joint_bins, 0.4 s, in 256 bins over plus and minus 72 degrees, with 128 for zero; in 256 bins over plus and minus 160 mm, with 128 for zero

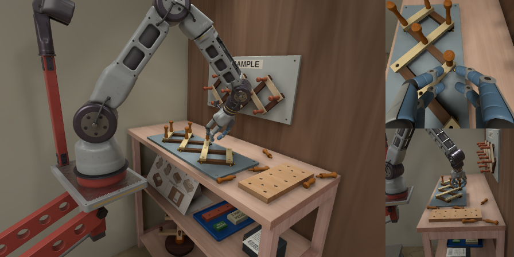R joints 29 29 112 38 58 -46, 762 -109 72, 9 54 -83, 99 -15 0, 21, tips 19 -18 146, 18 18 147, -18 18 146, -18 -18 146. Torso joints 375. Base. Camera 18 -700 371, 69 67 -28, 70 -71 2

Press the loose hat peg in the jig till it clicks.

125 124 129 121 124 136 28 128 131 128 128 124 128 128 125 128 128 131 128 128 128 128 128
